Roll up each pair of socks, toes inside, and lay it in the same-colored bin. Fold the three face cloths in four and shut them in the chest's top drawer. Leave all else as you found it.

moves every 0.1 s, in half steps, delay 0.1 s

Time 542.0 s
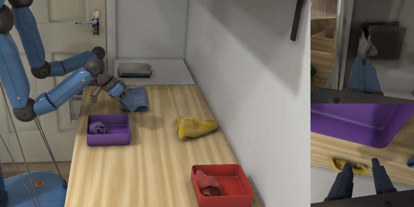C525 R486674614562578507457526586037e382669595 L433720755500600503490497599004e367669708

L488512531486498498500
L485518538484496498500
L483520538482496498500
L483522538482496498500
L481526536486496498500
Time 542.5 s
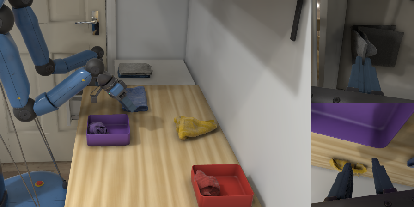C525 R486674614562578507457526586037e382669595 L429724764501599489487511598004e371667714

L480528534488496501500
L480530534488496501500
L480532532488496499500
L482532530488496499500
L482530530488496501500
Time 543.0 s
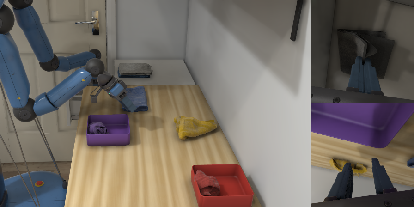C525 R486674614562578507457526586037e382669595 L423734775503597475483525595004e374664726

L482528528490496501500
L485526526494496499500
L487526523494498499500
L489524521494498501500
L490518517494498501500
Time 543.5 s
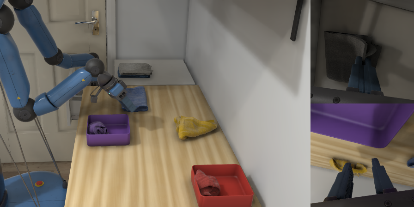C525 R486674614562578507457526586037e382669595 L419741781503595468480532593004e377660734

L493512511
hold
L500500502
hold
hold
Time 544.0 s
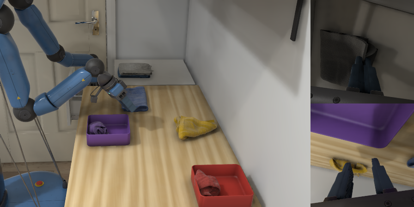C525 R486674614562578507457526586037e382669595 L418743783503594467480533592004e378657739

L502506498498502498500
L503512494496504498500
L505514493496504498500
L507516491496506498510
L505510489496504498505
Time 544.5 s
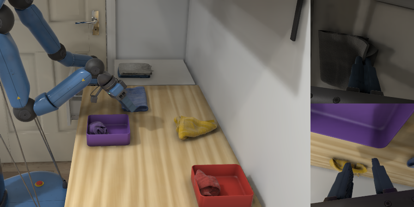C525 R486674614562578507457526586037e382669595 L419747782504593464484536592004e380655742

L504502486498502498515
L501496488498502500500
L501494490498502500508
L501496494500500500500
hold
